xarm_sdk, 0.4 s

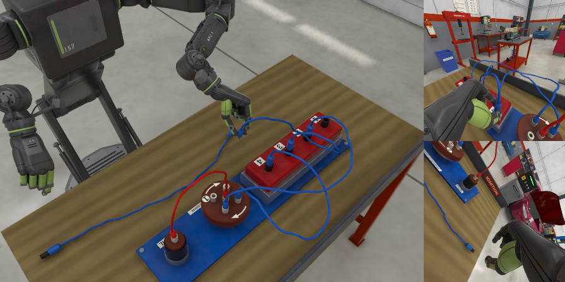R 433 -337 221, -1 -34 -94, 100 2 -1, 19, tips 15 23 124, 15 71 125, 7 44 74, -10 40 66, -21 40 59. L 643 153 238, 52 -26 -81, -55 -83 -8, 3, tips 16 -34 124, 16 -59 125, 6 -45 63, -10 -43 55, -22 -42 50. Base. Camera 1113 -375 1004, -49 44 -76, 67 75 0
right.set_servo_cartesian([433.3, -336.5, 221.3, -179.1, 19.9, 91.4])
right.set_gripper_position(167)
right.move_thumb(15.0, 23.3, 124.3)
right.move_index(15.2, 70.7, 125.0)
right.move_middle(6.5, 43.7, 73.9)
right.move_ring(-10.1, 40.4, 65.8)
right.move_little(-21.2, 39.6, 59.1)
left.set_servo_cartesian([643.1, 153.1, 238.4, -174.0, -35.3, -37.2])
left.set_gripper_position(27)
left.move_thumb(15.9, -34.0, 123.6)
left.move_index(15.6, -59.4, 125.2)
left.move_middle(6.4, -44.7, 63.1)
left.move_ring(-10.4, -43.3, 55.4)
left.move_little(-22.1, -42.3, 50.5)
base.move(0.0, 0.0, 0.0)

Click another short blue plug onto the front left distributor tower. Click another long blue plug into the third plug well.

right.set_servo_cartesian([432.5, -334.3, 222.4, -179.1, 20.2, 91.4])
right.set_gripper_position(168)
right.move_thumb(14.8, 23.5, 124.3)
right.move_index(15.0, 70.4, 125.0)
right.move_middle(6.5, 43.9, 73.7)
right.move_ring(-10.0, 40.5, 65.5)
right.move_little(-21.6, 39.7, 58.4)
left.set_servo_cartesian([642.2, 155.7, 238.7, -174.2, -35.4, -37.1])
left.set_gripper_position(0)
left.move_thumb(16.9, -46.8, 119.7)
left.move_index(18.3, -46.5, 120.3)
left.move_middle(6.3, -44.7, 62.9)
left.move_ring(-10.6, -43.6, 55.3)
left.move_little(-21.7, -42.2, 50.5)
base.move(-6.4, -56.6, 0.0)
